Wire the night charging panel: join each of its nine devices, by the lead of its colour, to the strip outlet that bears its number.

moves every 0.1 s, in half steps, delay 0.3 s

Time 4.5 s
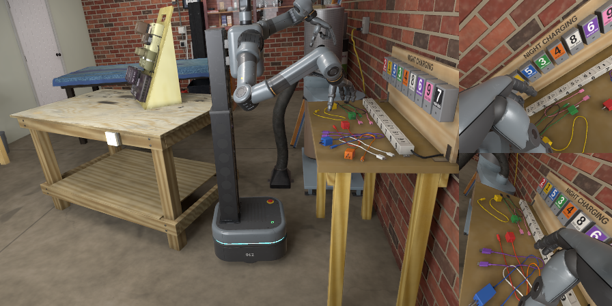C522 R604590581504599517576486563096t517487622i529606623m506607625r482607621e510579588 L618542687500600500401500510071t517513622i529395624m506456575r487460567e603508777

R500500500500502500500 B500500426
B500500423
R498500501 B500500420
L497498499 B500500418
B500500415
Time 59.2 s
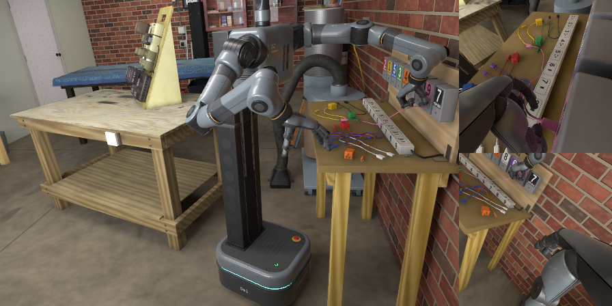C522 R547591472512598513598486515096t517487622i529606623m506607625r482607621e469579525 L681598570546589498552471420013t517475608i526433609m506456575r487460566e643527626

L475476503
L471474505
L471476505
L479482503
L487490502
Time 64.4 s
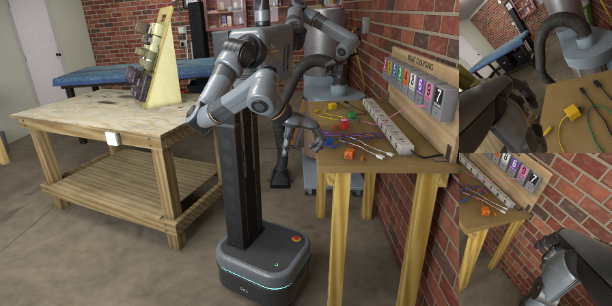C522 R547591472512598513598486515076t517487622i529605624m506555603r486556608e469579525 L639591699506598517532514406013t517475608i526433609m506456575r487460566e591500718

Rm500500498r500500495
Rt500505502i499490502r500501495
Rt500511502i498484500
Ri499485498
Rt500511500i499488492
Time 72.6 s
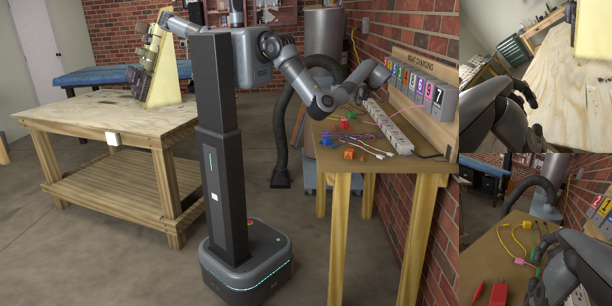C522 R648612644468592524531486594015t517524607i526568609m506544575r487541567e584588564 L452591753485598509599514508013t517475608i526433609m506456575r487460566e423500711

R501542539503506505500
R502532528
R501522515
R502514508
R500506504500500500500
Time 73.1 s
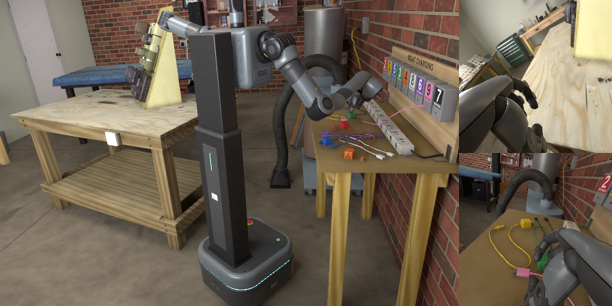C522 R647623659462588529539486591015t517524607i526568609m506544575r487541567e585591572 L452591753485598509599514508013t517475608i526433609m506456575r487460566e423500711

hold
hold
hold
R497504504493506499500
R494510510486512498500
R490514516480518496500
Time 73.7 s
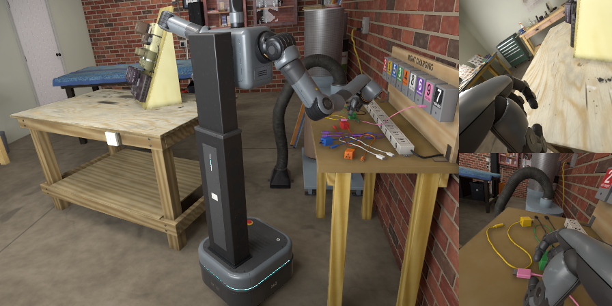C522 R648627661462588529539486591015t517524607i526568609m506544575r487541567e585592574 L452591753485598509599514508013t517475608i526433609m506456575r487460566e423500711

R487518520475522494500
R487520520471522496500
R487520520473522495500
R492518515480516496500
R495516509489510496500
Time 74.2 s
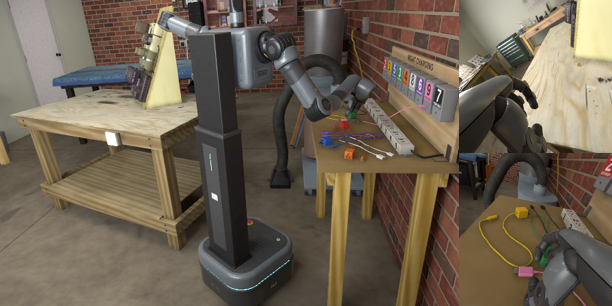C522 R646630664467592521550498587015t517524607i526568609m506544575r487541567e583593574 L452591753485598509599514508013t517475608i526433609m506456575r487460566e423500711

R497518504495504498500
R500518500
R499518498
R498518496
R497518495
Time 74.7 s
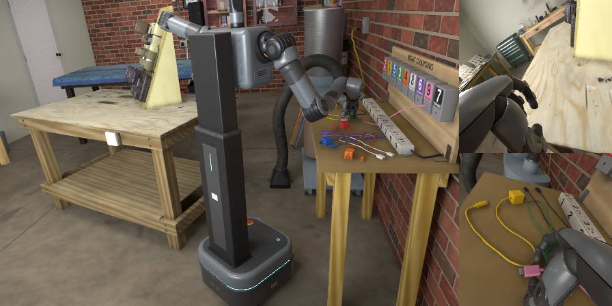C522 R644635667472595510561509578015t517524607i526568609m506544575r487541567e582594578 L452591753485598509599514508013t517475608i526433609m506456575r487460566e423500711

R502504495
R498498487
R495498485
R493500481
R495500480
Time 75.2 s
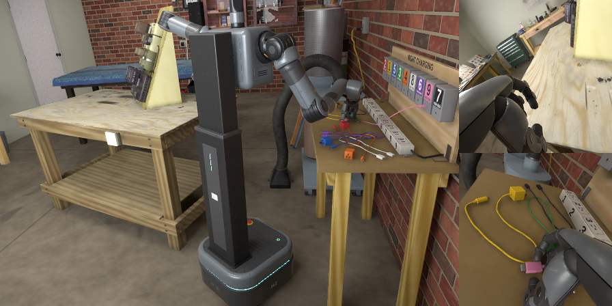C522 R644638666472595510561510579015t517524607i526568609m506544575r487541567e582595577 L452591753485598509599514508013t517475608i526433609m506456575r487460566e423500711

R497500479
R496500478
R495498480
R494496483
R498490492
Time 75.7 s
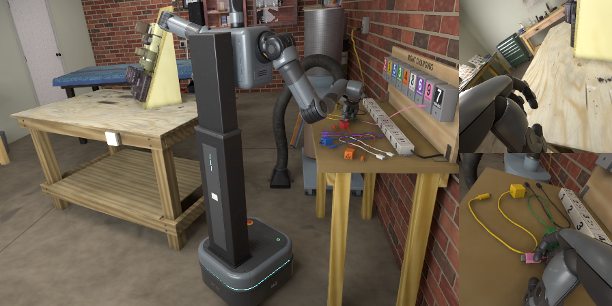C522 R643637661472595510561510579015t517524607i526568609m506544575r487541567e580595573 L452591753485598509599514508013t517475608i526433609m506456575r487460566e423500711

R502480504501498502500
R506476504503492505500
R508478498505484511500
R509480491509476514500
R509478487510472515500
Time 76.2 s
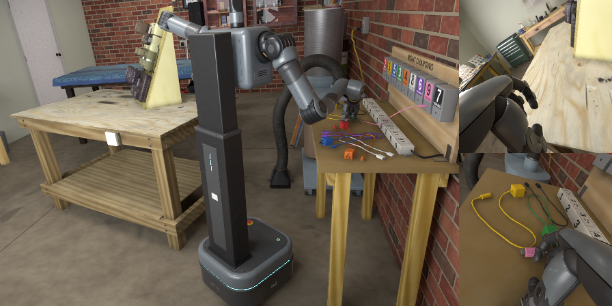C522 R642635658471595510560510579015t517524607i526568609m506544575r487541567e579594571 L452591753485598509599514508013t517475608i526433609m506456575r487460566e423500711

R507482488510476515500
R507486492508482512500
R503492496
hold
R500498500500500500500
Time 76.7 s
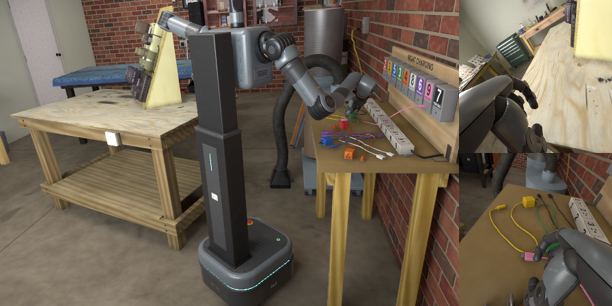C522 R644629656457590510540509591015t517524607i526568609m506544575r487541567e588589572 L452591753485598509599514508013t517475608i526433609m506456575r487460566e423500711

hold
R501502502
R502506508499500494500
R501508520498500487500
R500512531497500479500
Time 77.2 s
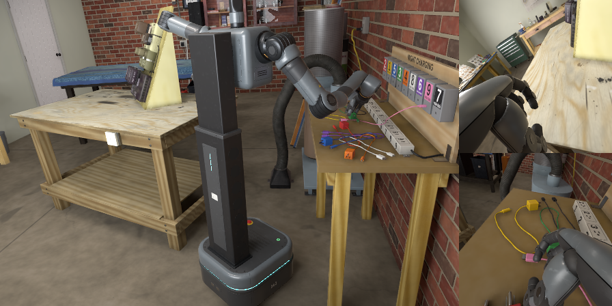C522 R644628656456589509538509592015t517524607i526568609m506544575r487541567e589589572 L452591753485598509599514508013t517475608i526433609m506456575r487460566e423500711

R501516539497500475500
R502518541497500475500
R502516537498500477500
R500516522498500483500
R500518509
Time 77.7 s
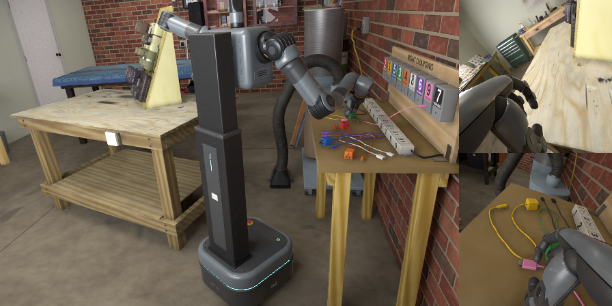C522 R645632663470595507539505592015t517524607i526568609m506544575r487541567e588590574 L452591753485598509599514508013t517475608i526433609m506456575r487460566e423500711

R499518503
R500516500
R502516499
R502512499
hold
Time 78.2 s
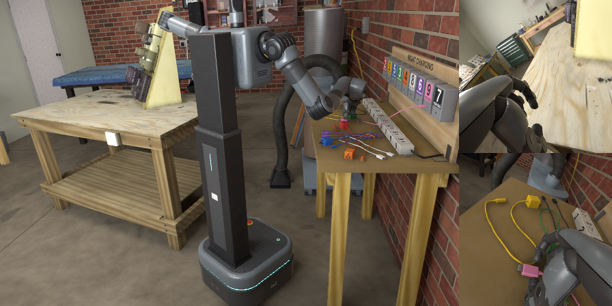C522 R645636667479598506539502592015t517524607i526568609m506544575r487541567e586592577 L452591753485598509599514508013t517475608i526433609m506456575r487460566e423500711

hold
hold
hold
R498500496
R497500495
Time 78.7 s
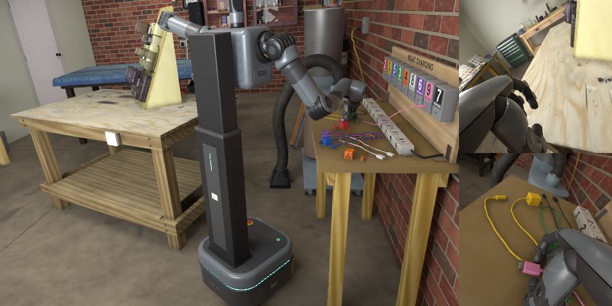C522 R646638667480598506539502592015t517524607i526568609m506544575r487541567e586592577 L452591753485598509599514508013t517475608i526433609m506456575r487460566e423500711

R497500490
R498500486
R497500479
R496500478
R496500478
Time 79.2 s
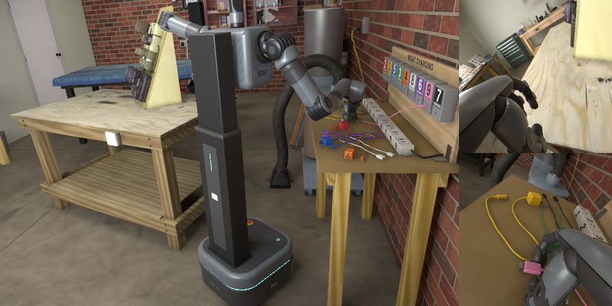C522 R645638666480598506539502592015t517524607i526568609m506544575r487541567e585592576 L452591753485598509599514508013t517475608i526433609m506456575r487460566e423500711

R495498480
R497494484
R499488489
R502480495500500504500
R508474498501500511500
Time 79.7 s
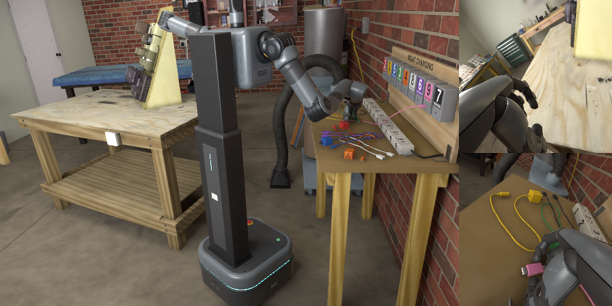C522 R644638660480598506539502592015t517524607i526568609m506544575r487541567e583592571 L452591753485598509599514508013t517475608i526433609m506456575r487460566e423500711

R519472493502500521500
R524472486504500531500e532486520
R522474485506500530500
R516480488504500522500
R509488491502500513500
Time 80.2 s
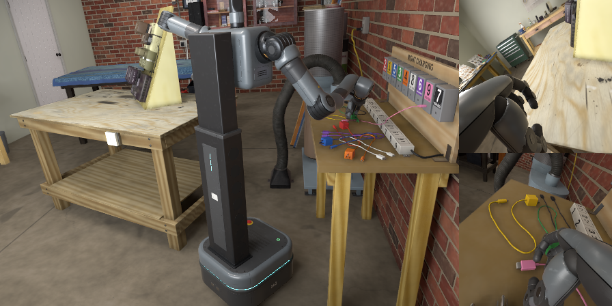C522 R646632658469595507539506592015t517524607i526568609m506544575r487541567e587590571 L452591753485598509599514508013t517475608i526433609m506456575r487460566e423500711

hold
hold
hold
hold
hold
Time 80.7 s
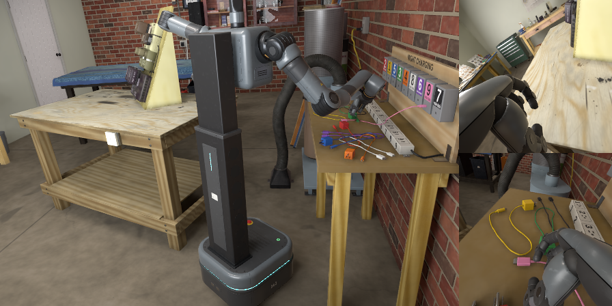C522 R648628656455589510538509592015t517524607i526568609m506544575r487541567e592588575 L452591753485598509599514508013t517475608i526433609m506456575r487460566e423500711

hold
hold
R500494500
R500488500
R500478500
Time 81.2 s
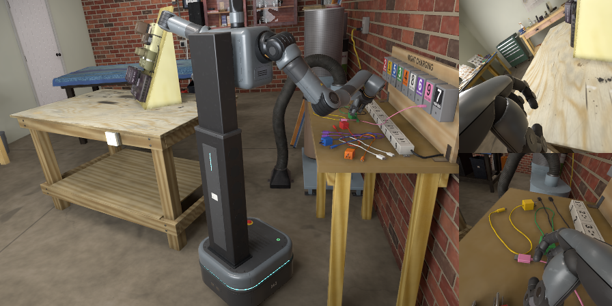C522 R648628656455589510538509592015t517524607i526568609m506544575r487541567e592588575 L452591753485598509599514508013t517475608i526433609m506456575r487460566e423500711

R500472500
R500468500
R500470500
R500476500
R500484500
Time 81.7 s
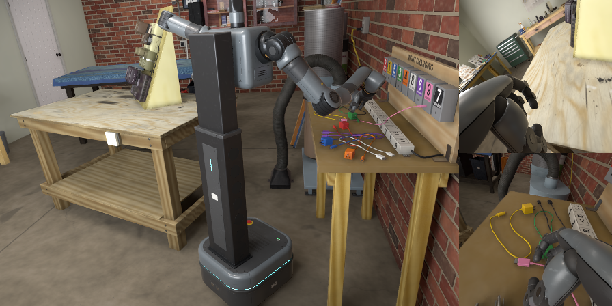C522 R648623656456589510538509592015t517524607i526568609m506544575r487541567e592587574 L452591753485598509599514508013t517475608i526433609m506456575r487460566e423500711

R500492500
hold
hold
R502500499502500499500
R501500497504498500500
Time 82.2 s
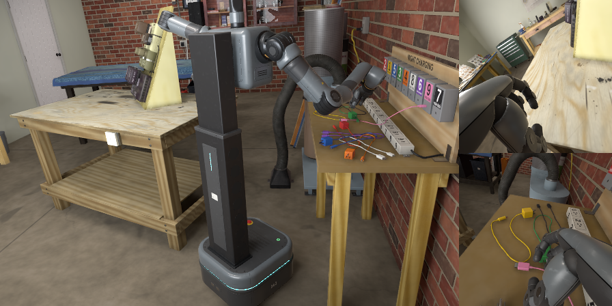C522 R648618656455589509538509592015t517524607i526568609m506544575r487541567e593586573 L452591753485598509599514508013t517475608i526433609m506456575r487460566e423500711

R500502496510494497500
R502504495513492496500
R504506494513494496500
R504504494514494498500
R500504496510494497500
R501502497508496498500
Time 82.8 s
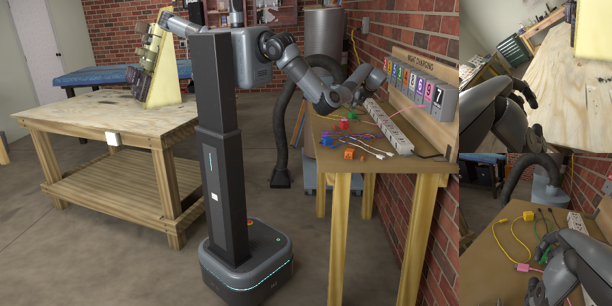C522 R649619655457589514534502594015t517524607i526568609m506544575r487541567e592587573 L452591753485598509599514508013t517475608i526433609m506456575r487460566e423500711

hold
hold
hold
R500506504
R498514510
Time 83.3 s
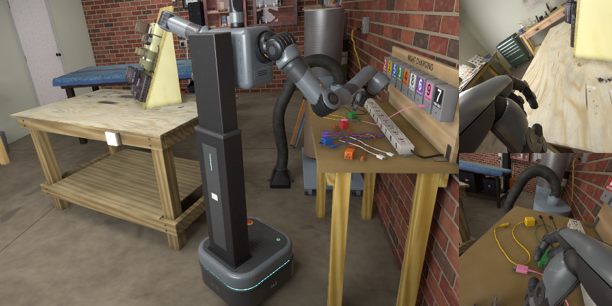C522 R649619655458588520531493595015t517524607i526568609m506544575r487541567e591588572 L452591753485598509599514508013t517475608i526433609m506456575r487460566e423500711

R500526518502502499500
R501534526505506497500
R500538531505506497500
R498540532505506497500
R500540531505506497500
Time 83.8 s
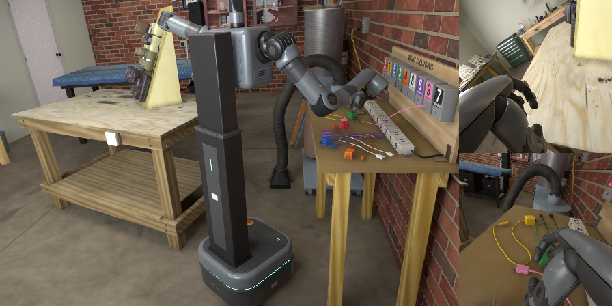C522 R649624658459588522532491594015t517524607i526568609m506544575r487541567e590589575 L452591753485598509599514508013t517475608i526433609m506456575r487460566e423500711

R500540527504504498500
R501534520504504498500
R500528513
R499524507
R498526501
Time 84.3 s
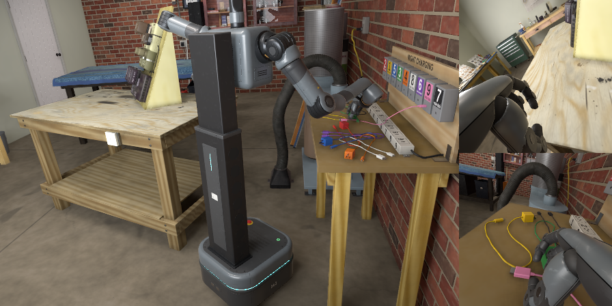C522 R649634666460588527536487593015t517524607i526568609m506544575r487541567e588591580 L452591753485598509599514508013t517475608i526433609m506456575r487460566e423500711

R497530499
R497530499
R497530499
hold
hold
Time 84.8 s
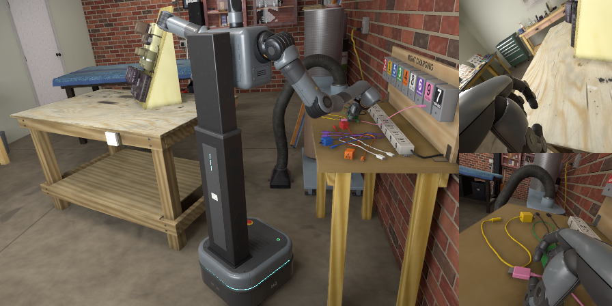C522 R650636667464588531537483591015t517524607i526568609m506544575r487541567e588592581 L451591753486598510599514508013t517475608i526433609m506456575r487460566e423500712

R497528499
R497524499495500507500
R497518499
R500514500496500506500
R500508500497498504500
R500502500
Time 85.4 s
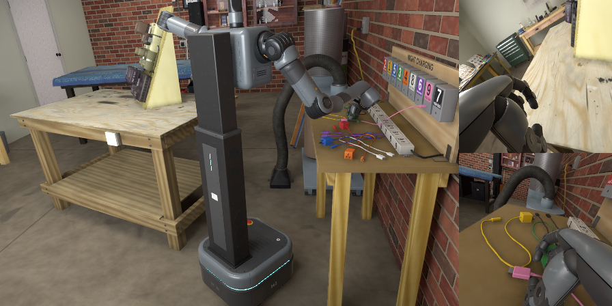C522 R650636667465588531537482591015t517524607i526568609m506544575r487541567e587593581 L451591753485598510599514508013t517475608i526433609m506456575r487460566e423500711

R500496500499500503500
R499492498m500500501
R498492492500500500500
R498492486
R498490486
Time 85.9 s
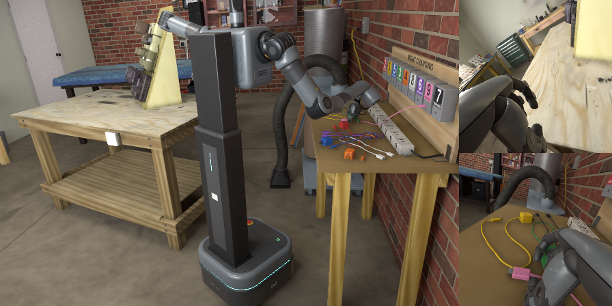C522 R650635667464588531537483591015t517524607i526568609m506544575r487541567e587593580 L452591753485598509599514508013t517475608i526433609m506456575r487460566e422500711

R498486492m500500499
R499480494
R500474491
R499470480
R496470469
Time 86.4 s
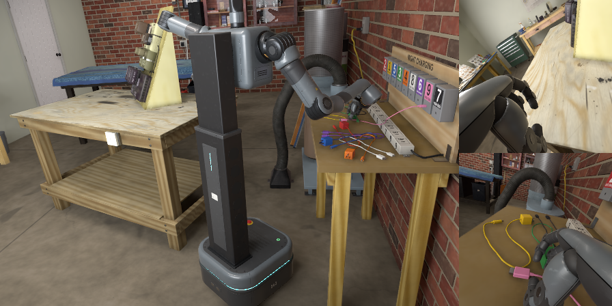C522 R649632665464588531537482591015t517524607i526568609m506544575r487541567e586592578 L452591753485598509599514508013t517475608i526433609m506456575r487460566e423500711

R494476470
R498484479
R499492489
hold
R500500500
